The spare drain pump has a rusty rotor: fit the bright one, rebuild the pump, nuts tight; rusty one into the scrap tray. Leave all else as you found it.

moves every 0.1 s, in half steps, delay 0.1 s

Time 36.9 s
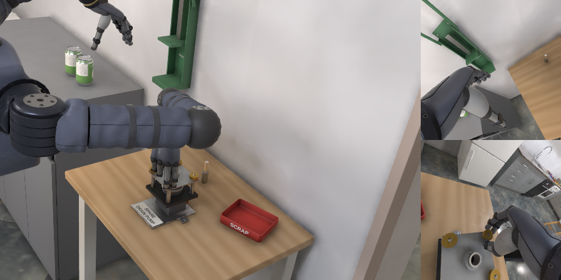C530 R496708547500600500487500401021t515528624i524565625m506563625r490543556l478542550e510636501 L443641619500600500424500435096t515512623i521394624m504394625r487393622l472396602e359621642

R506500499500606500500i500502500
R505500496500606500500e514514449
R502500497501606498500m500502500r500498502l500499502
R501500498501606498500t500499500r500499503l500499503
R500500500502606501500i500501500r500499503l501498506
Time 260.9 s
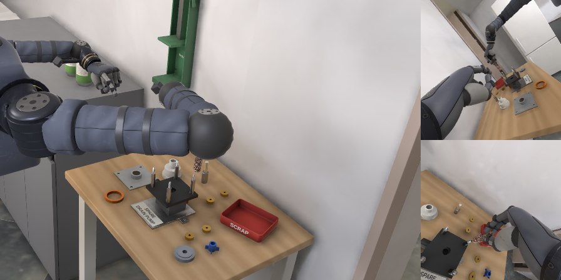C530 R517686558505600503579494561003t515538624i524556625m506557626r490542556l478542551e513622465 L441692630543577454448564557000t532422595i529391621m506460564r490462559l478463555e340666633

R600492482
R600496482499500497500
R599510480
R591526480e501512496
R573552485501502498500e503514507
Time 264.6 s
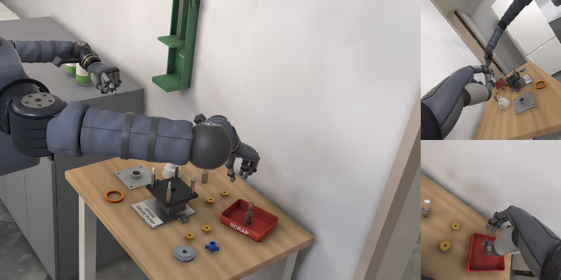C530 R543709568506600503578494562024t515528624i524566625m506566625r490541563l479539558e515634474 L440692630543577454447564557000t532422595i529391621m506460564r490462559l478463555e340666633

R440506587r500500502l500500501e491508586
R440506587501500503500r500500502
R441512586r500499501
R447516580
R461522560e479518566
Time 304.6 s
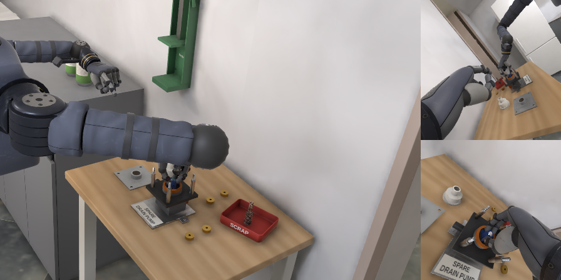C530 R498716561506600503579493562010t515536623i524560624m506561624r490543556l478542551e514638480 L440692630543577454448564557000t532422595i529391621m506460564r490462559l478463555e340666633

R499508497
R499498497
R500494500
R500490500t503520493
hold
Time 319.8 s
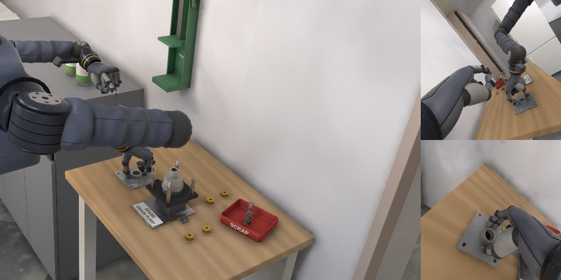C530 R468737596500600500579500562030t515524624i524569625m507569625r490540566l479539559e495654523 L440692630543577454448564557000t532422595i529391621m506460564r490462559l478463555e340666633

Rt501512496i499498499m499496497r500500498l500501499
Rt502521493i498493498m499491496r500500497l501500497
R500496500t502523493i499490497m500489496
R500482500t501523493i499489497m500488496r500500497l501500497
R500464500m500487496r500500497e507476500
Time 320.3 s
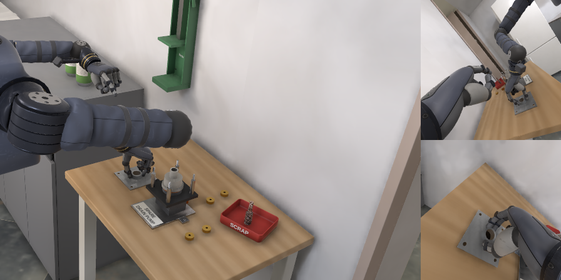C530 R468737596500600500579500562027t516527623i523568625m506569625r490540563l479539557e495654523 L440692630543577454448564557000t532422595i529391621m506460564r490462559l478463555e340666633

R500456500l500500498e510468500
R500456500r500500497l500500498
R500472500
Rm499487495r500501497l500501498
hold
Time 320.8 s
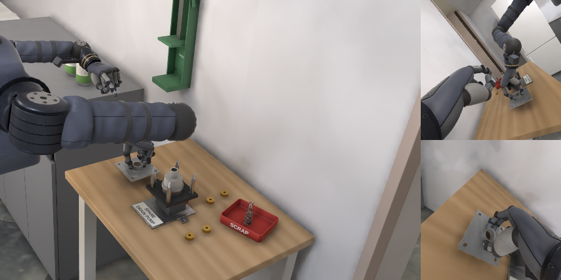C530 R468728596500600500579500562026t515527624i524568625m507569625r490540559l479539554e497648523 L440692630543577453448564557000t532422595i529391621m506460564r490462559l478463555e340666633

hold
R498472499r499501498l500501499
R498444499
R500424500e513452495
R502418497r500502499l500501499e511450495
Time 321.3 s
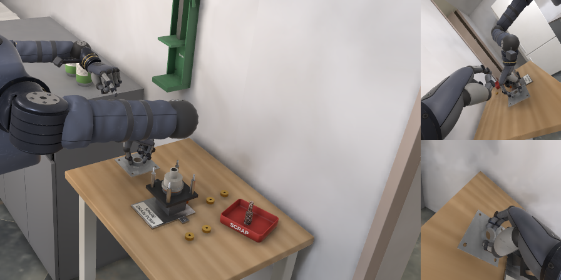C530 R468723596500600500579500562026t515527624i524568625m506569625r490542556l478541552e498646522 L441692630543577453448564557000t532422595i529391621m506460564r490462559l478463555e340666633

R507414493e514450487
R514416483e518450478
R528426466e528450459
R541438451e533456442 Le499498502
R553462437498502499500e534470429
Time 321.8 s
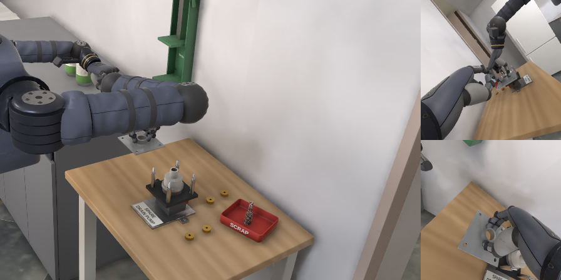C530 R473700590500600500579500562026t515527624i524568625m506568625r490543556l478542551e505630513 L440692630543577453448564557000t532422595i529391621m506460564r490462559l478463555e340666633

R560482427497504498500e533480421
R564494425498504496500e531490412
R564502425498502496500e526496409
R563506427497502498500e519494413
R558510433497502498500e515500415
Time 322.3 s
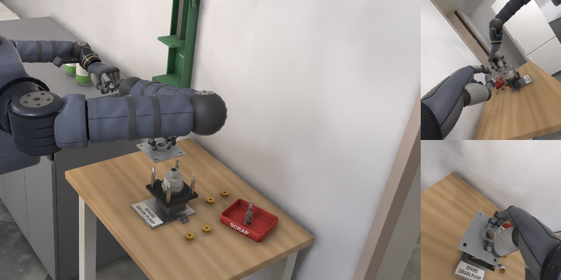C530 R488697573502600498580499560026t515527624i524568625m506568625r490543556l478542551e512627494 L441692630543577454448564557000t532422595i529391621m506460564r490462559l478463555e340666633

R541520451e509506438
R523528470
R511518488
hold
hold
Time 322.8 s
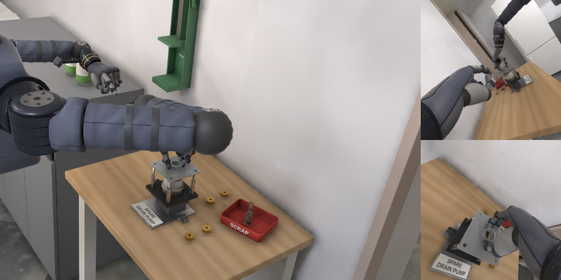C530 R499702561503600497581499559026t515527624i524568625m506568625r490543556l478542551e514629480 L441692630543577454448564557000t532422595i529391621m506460564r490462559l478463555e340665633

hold
R494498501
R493498503500498500500
hold
hold
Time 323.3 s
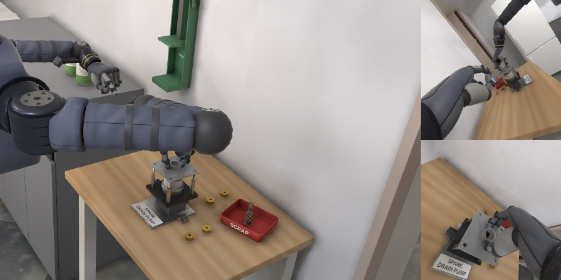C530 R498702562503600497580499560026t515527624i524568625m506568625r490543556l478542551e514629481 L441692630543577454448564557000t532422595i529391621m506460564r490462559l478463555e340665633

hold
R498502499
R498506499
R500506500
R499504502
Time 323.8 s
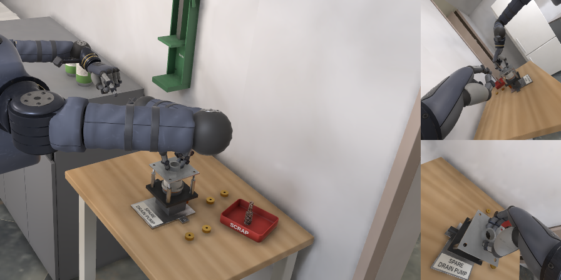C530 R498703562503600497580499560026t515527624i524568625m506568625r490543556l478542551e514630481 L441692630543577454448564557000t532422595i529391621m506460564r490462559l478463555e340665633

hold
hold
hold
R501498498
R501500498
R498502499
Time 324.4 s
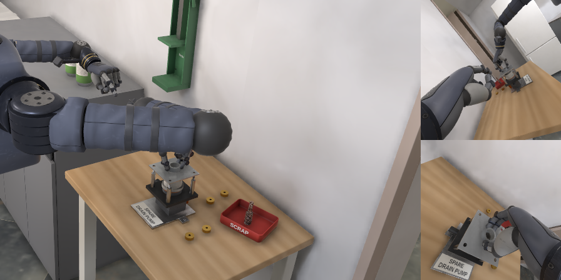C530 R498704562503600497580499560026t515527624i524568625m506568625r490543556l478542551e514630481 L441692630543577454448564557000t532422595i529391621m506460564r490462559l478463555e340665633

R498502499
R498502499
R500502500
hold
hold
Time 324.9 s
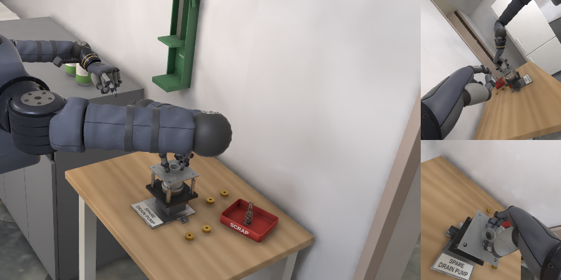C530 R498705562503600497580499560026t515527624i524568625m506568625r490543556l478542551e514631481 L441692630543577454448564557000t532422595i529391621m506460564r490462559l478463555e340665633

Rt500522493
hold
R498498499
R498508499
R498516499
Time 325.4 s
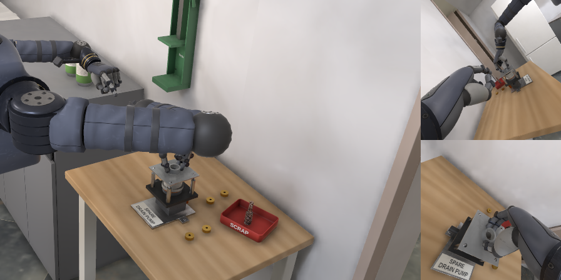C530 R498706562503600497580499560026t514527624i524568625m506569625r490543556l478542551e514631481 L441692630543577454448564557000t532422595i529391621m506460564r490462559l478463555e340665633

R500516500
R500510500
R498504499
hold
hold
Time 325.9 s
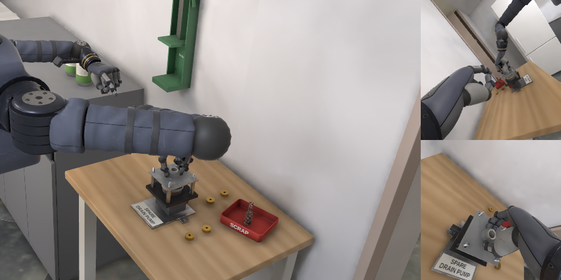C530 R498709562503600497580499560026t514527624i524568625m506569625r490543556l478542551e514634482 L441692630543577454448564557000t532422595i529391621m506460564r490462559l478463555e340665633

R500502500t501517495i499492498m500490496
Rt500506499i500497500m500496499
Rt500499500i500501500m500501500
Rt500498500i500502500m500502500
R499500497t500497500i500503500m500503500
R499496497t500496500i500504500m500504500
R500482500t501493500i500506500m500504500r500498504l500498504e501484503
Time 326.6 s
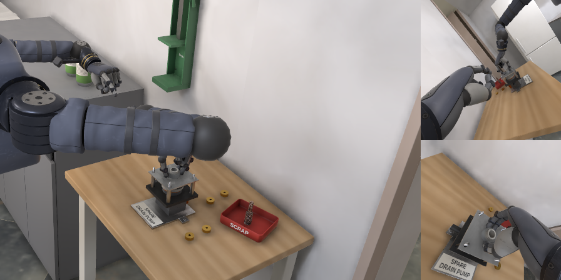C530 R498709562503600497580499560034t514523624i524571625m506572625r490543556l478542551e514633482 L440692630543577454448564557000t532422595i529391621m506460564r490462559l478463555e340665633

R500466500t501495500l500499503
R498464499i500502501r500498507l501498506
R500468500r500500504
R500480500r500500504l500500503
R500494500r500500502l500500502
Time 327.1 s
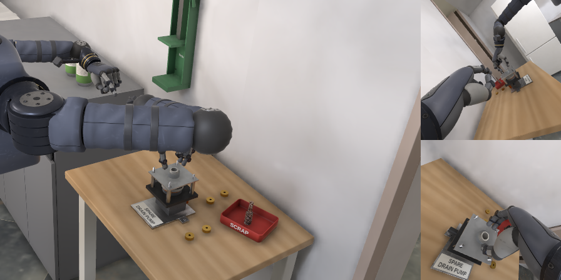C530 R497701562503600497580499560042t515519624i524575626m506575625r490541563l478539557e514629481 L440692630543577454448564557000t532422595i529391621m506460564r490462559l478463555e340666633

Rt500500501r500500502
Rr500500502
R502500497500496500500t500503501i500495500m500495500r500499502l501500501
R520498482500476500500t500502500i500498500m500498500
R540496467501452503500t501508499i499495499m500496499r500499500
R550494456501440503500t500504500i500498500m500498500e491476387
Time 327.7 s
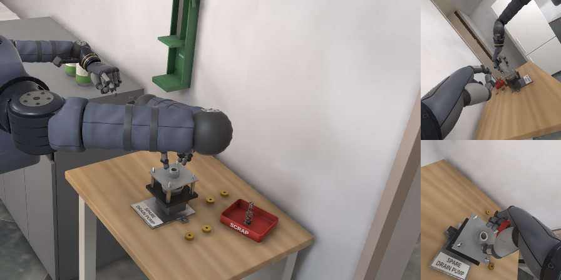C530 R499701561504600497575499566037t515520625i524572626m506572625r490540566l479539559e514628476 L440692630543577453448564557000t532422595i529391621m506460564r490462559l478463555e340666633

R551494455501436503500t501508498i500494499m500496499r500500499e483470401
R547496460501438503500t500499500i500499500m500499500r500501500e481472421
R539498468501446503500
R531500476502452501500r500500501
R529502479502456501500i500501500
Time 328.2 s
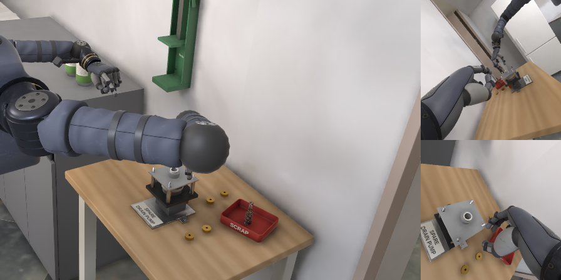C530 R512700549502600498525501597030t515524624i523569625m506570625r490541566l479539559e510621451 L440692630543577454448564557000t532422595i529391621m506460564r490462559l478463555e340666633

R530504477502458501500e495514479
R530510474500456500500e496534478
R531522473499452502500e499550484
R531528473501450503500e503556495
R529548476502462501500e501554503
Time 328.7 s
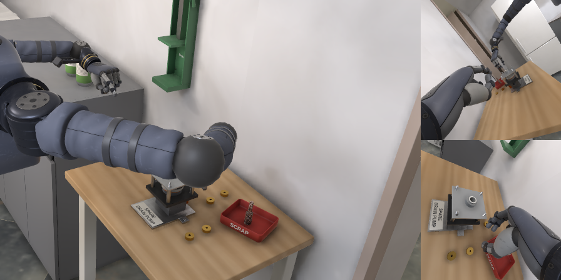C530 R520703543501600499488501599031t515524624i523569625m506570625r490540566l479539559e510628447 L440692630543577454448564557000t532422595i529391621m506460564r490462559l478463555e340666633

R524574480
R515588486500496500500
R506590495
R501578498
R500562500
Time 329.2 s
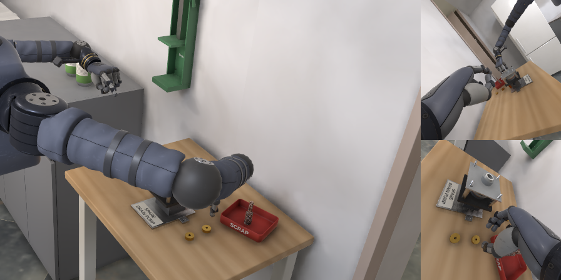C530 R525722539500600500471500596031t515524624i523569625m506570625r490540566l479539559e510641450 L440692630543577454447564557000t532422595i529391621m506460564r490462559l478463555e340666633

R500536500
R498512499
hold
hold
R500516500
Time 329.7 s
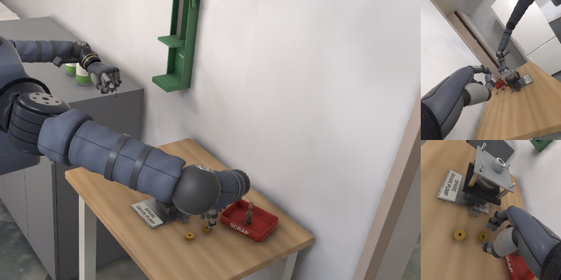C530 R525731539500600500471500596031t515524624i523569625m506570625r490540566l479539559e510645452 L440692630543577454448564557000t532422595i529391621m506460564r490462559l478463555e340666633

R497534501
R497534501e501512513
R498524499
R500512500
hold
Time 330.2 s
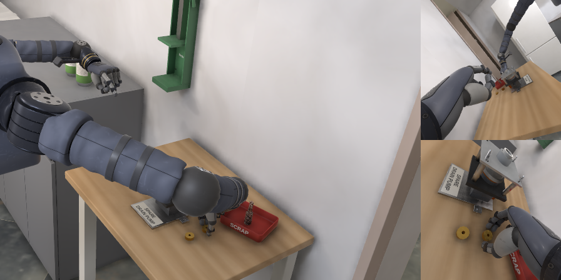C530 R525738539500600500471500596031t515524624i523569625m506570625r490540566l479539559e510648454 L441692630543577454448564557000t532422595i529391621m506460564r490462559l478463555e340666633

R500500500
hold
Rt500504500i500496500m500497500
Rt500505500i500495500m500496500
Rm500496500
Rt500504500i500495500m500496500
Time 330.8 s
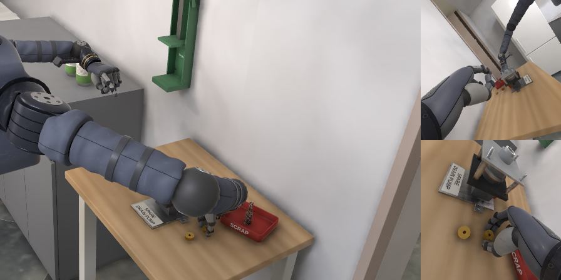C530 R525738539500600500471500596023t515528624i523565625m506566625r490540566l479539559e510648454 L440692630543577454448564557000t532422595i529391621m506460564r490462559l478463555e340666633

Rt500504500i500496500m500496500
Rt500499500i500499500m500496500
Rt501507498i500497499m500498499r500500499
Rt501516495i499494497m500495497r500500497l500500498
R500496500t502519494i499492497m500494497
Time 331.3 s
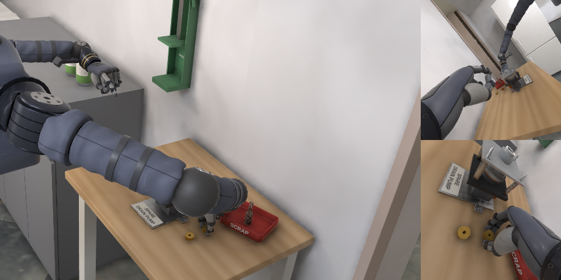C530 R525738539500600500471500596019t515529624i524563625m506564625r490540565l479539559e510648454 L440692630543577454448564557000t532422595i529391621m506460564r490462559l478463555e340666633

R500482500t501514496i499494498m500495498r500500497l501500497
R500466500i499493498m500493497r500500497
R498460499t501514496r500500497l501501498
R500462500r500500497l500500498
R500478500
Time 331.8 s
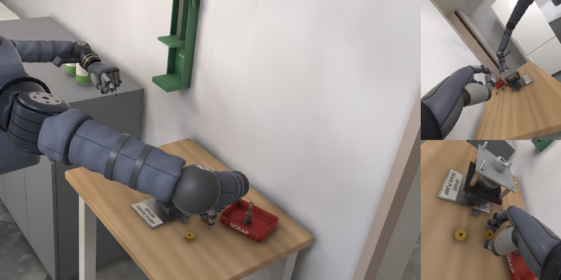C530 R525730539500600500471500596018t515530624i524562625m506564625r490540561l479540555e510644452 L440692630543577454448564557000t532422595i529391621m506460564r490462559l478463555e340666633

R500492500t502514496m499493498r500500497l500500498
hold
hold
R500474500500476500500r499501498l500501498
R500446500500448500500e506488516
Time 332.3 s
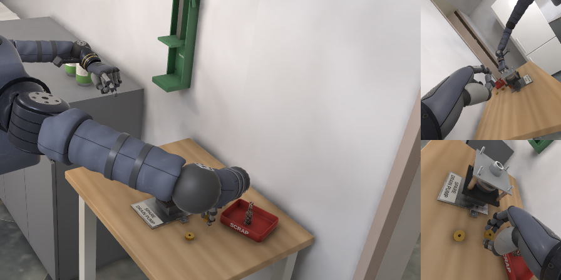C530 R525727539500600500464500593018t515530624i524562625m506564625r490540558l479540553e510644452 L441692630543577454448564557000t532422595i529391621m506460564r490462559l478463555e340666633

R500428500500432500500t502515496i498493498m500493497e512482532
R498420503499422502500t502517495i498492498m500492497r500502499l500501499e514478546
R492416504499414502500t502519494i498490497m500491496
R487420505499410502500
R477434509500408500500r500501499e513478577
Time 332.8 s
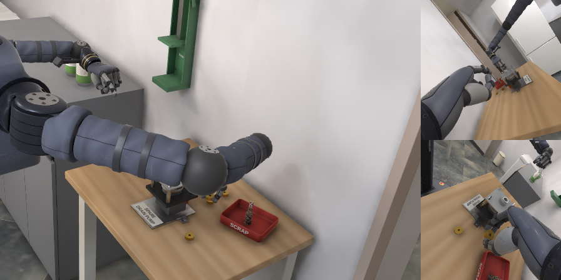C530 R524708539500600500415500552017t515531624i523562625m506564625r490542556l478542551e513640460 L441692630543577454447564557000t532422595i529391621m506460564r490462559l478463555e340666633

R472450510498406499500e509478582
R469464510497406501500e503484577
R468478512499406502500e499488572
R464488514499406502500e496488570
R459494513497406501500e493492566 Le498506499
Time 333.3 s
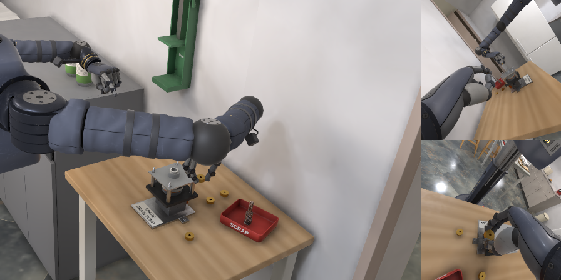C530 R516698542499600500405499467017t515531624i523562625m506564625r490543556l478542551e514635480 L440692630543577454448564557000t532422595i529391621m506460564r490462559l478463555e340665633

R455498515500406500500e493492563
R453502516500408500500e490476556 Le498506499
R459502513500408500500e489462555
R466504511499410502500e486456549
R466508511499420502500e487470540
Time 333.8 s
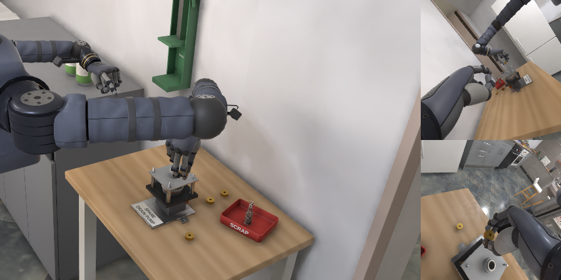C530 R505698545499600499466499406017t515531624i523562625m506564625r490543555l478542551e512629496 L440692630543577453448564557000t532422595i529391621m506460564r490462559l478463555e340666633

R465514512499434502500e491494528
R469524510502462501500e493510524
R477532506500488500500e495514518
R488522504
R497508501
